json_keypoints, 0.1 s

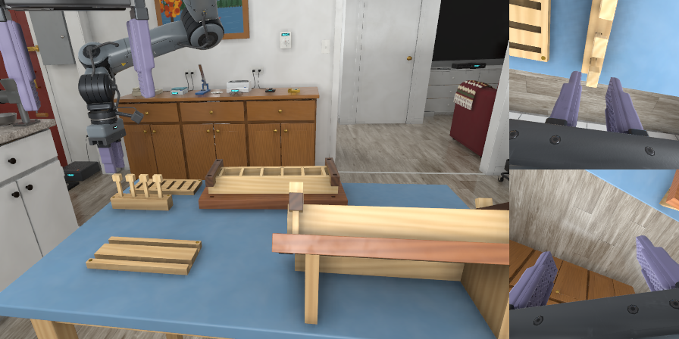R 317 47 1227, 0 0 -100, 0 100 0, 94. L -229 65 966, 0 0 -100, 81 -59 0, 31. Base. Camera 680 42 1263, -83 41 -37, 46 89 -5
{"right": {"points": [317.1, 46.5, 1346.7, 317.2, -10.5, 1226.7, 317.1, 103.5, 1226.7]}, "left": {"points": [-229.4, 64.8, 1086.0, -208.9, 50.1, 965.9, -250.0, 80.0, 966.0]}, "base": [0.0, 0.0, 0.000]}

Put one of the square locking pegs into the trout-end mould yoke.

{"left": {"points": [-230.1, 65.6, 1079.0, -209.7, 50.8, 958.9, -250.8, 80.7, 959.0]}, "base": [-0.1, 0.0, 0.000]}
